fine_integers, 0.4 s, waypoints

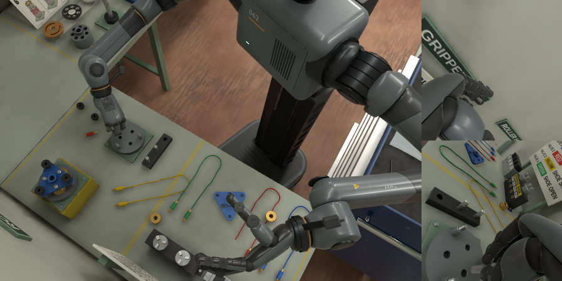R 539 -252 963, 25 -2 -97, 11 99 0, 3, tips 17 37 123, 24 55 124, 6 57 125, -14 43 57. L 531 283 1391, 42 -90 14, -90 -39 20, 96, tips 17 13 122, 29 -106 123, 6 -107 125, -18 -107 121. Camera 598 357 2023, -24 -32 -92, -78 62 -1
53884,-25234,96310,1563,28866,-150,262,1690,3711,12331,2420,5499,12445,560,5748,12461,-1353,4261,5658,53083,28260,139135,14376,-7207,14468,9600,1684,1262,12196,2906,-10596,12349,560,-10688,12459,-1799,-10704,12098

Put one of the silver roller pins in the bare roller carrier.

53971,-25408,94871,1524,28805,-217,0,1789,4621,12018,2431,5078,12297,560,5272,12243,-1338,4224,5689,53031,28249,139154,14370,-7209,14481,9600,1683,1262,12196,2905,-10595,12350,560,-10686,12460,-1800,-10704,12098
